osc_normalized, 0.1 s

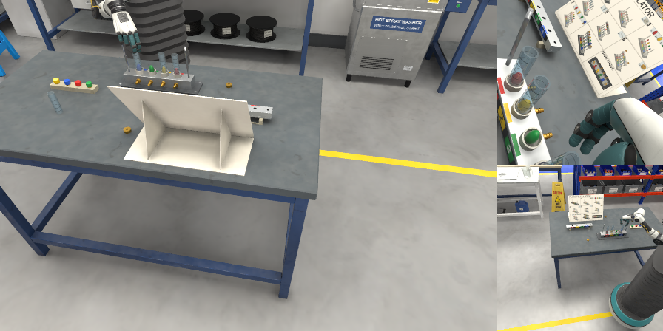R 498 -334 1013, 1 -1 -100, 98 -17 1, 27, tips 15 25 124, 24 67 125, 6 67 125, -10 41 63, -22 40 56. Base. Camera 1795 -829 1663, -53 46 -71, 65 76 1

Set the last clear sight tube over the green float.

[0.035, -0.060, 0.034, 0.000, 0.000, -0.014, 0.42, 0.000, 0.000, 0.000, 0.000, 0.011, -0.001, 0.006, 0.006, 0.000, 0.000, 0.000, 0.000, 0.000, 0.000, 0.000, 0.000, 0.000, 0.000]
